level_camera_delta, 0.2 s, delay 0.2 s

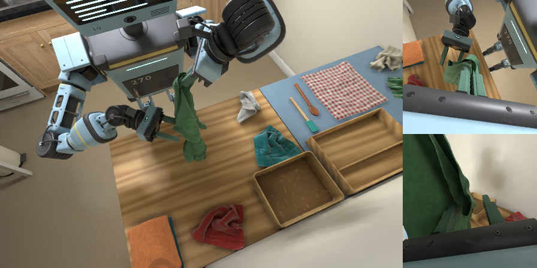R -102 538 300, 96 7 -28, -28 -1 -96, 48. L -57 364 353, -61 78 12, 17 -1 98, 3. Base. Camera 1704, -4 88 47, 100 5 0

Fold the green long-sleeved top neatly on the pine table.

R500499500500500500488 L500500500500500500502
